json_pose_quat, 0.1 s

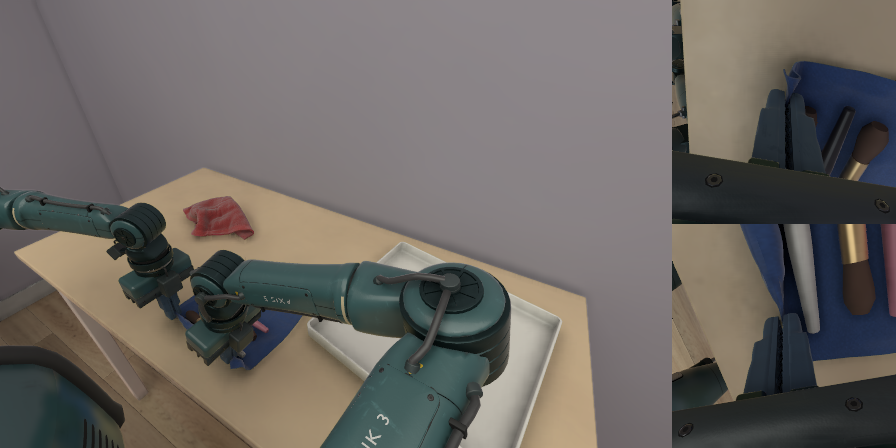R 327 54 34, -1 18 -98, 100 -3 -2, 2. L 334 220 34, -3 0 -100, 100 -3 -3, 2. Base. Camera 149 -271 548, 70 42 -58, 52 -85 1
{"right": {"position": [0.327, 0.054, 0.034], "rotation": [0.067, -0.716, -0.693, -0.057], "gripper": 0.002}, "left": {"position": [0.334, 0.220, 0.034], "rotation": [0.008, -0.718, -0.696, 0.011], "gripper": 0.002}, "base": [0.000, 0.000, 0.000]}

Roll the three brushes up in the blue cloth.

{"right": {"position": [0.359, 0.051, 0.051], "rotation": [0.113, -0.715, -0.690, -0.011], "gripper": 0.000}, "left": {"position": [0.365, 0.219, 0.053], "rotation": [0.058, -0.715, -0.694, 0.058], "gripper": 0.000}}
